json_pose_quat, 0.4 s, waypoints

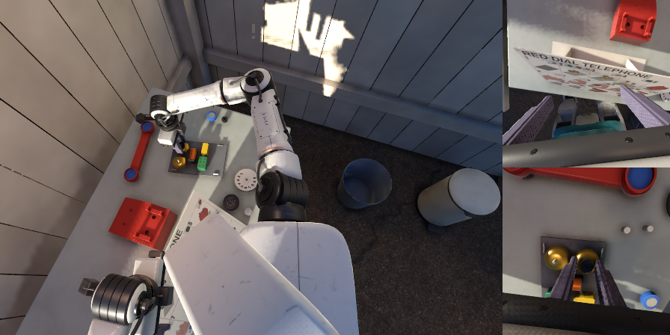R 391 -533 44, 0 0 -100, -14 -99 0, 34. L 303 -33 318, 0 0 -100, 0 -100 0, 128. Base. Camera 103 -60 1058, 2 -36 -93, -100 -3 -1
{"right": {"position": [0.391, -0.533, 0.044], "rotation": [0.002, -0.997, 0.072, 0.001], "gripper": 0.034}, "left": {"position": [0.303, -0.033, 0.318], "rotation": [0.000, 1.000, 0.000, 0.000], "gripper": 0.128}, "base": [0.000, 0.000, 0.000]}

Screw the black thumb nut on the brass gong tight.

{"right": {"rotation": [0.002, -0.997, 0.071, 0.001], "gripper": 0.019}, "left": {"position": [0.302, -0.033, 0.318]}}
